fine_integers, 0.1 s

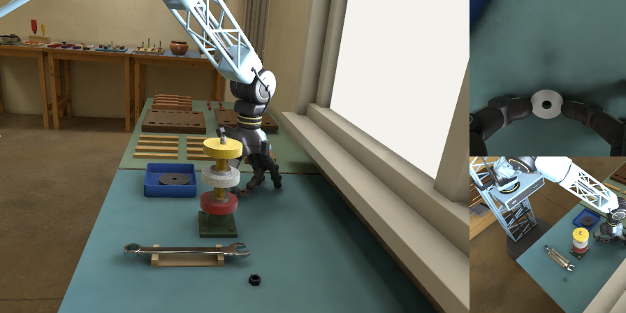R 779 161 11, 0 0 -100, 77 64 0, 34, tips 0 -31 159, 30 111 168, 0 26 160, -30 109 168. Camera 617 -749 441, 14 93 -34, 99 -12 8
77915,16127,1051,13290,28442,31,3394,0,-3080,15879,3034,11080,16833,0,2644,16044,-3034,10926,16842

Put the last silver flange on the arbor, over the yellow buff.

77894,16103,1896,13301,28467,-58,1898,0,-2085,15459,3034,10598,17166,0,1199,15332,-3034,10112,17353
